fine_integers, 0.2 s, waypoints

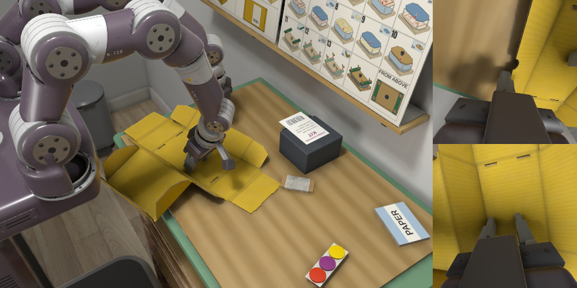R 382 -110 28, -12 41 -90, 96 28 0, 45. L 514 -4 46, 2 1 -100, -96 -29 -2, 0. Base. Camera 43 -857 814, 35 66 -67, 85 -52 -6
38242,-10986,2838,-16604,-22103,-3757,4470,51357,-395,4570,-25055,18630,-245,0,0,0,0

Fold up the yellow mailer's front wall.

38267,-10909,2074,-16628,-22140,-3795,4441,49915,-866,6241,-25329,18835,225,0,-26,-7,-5
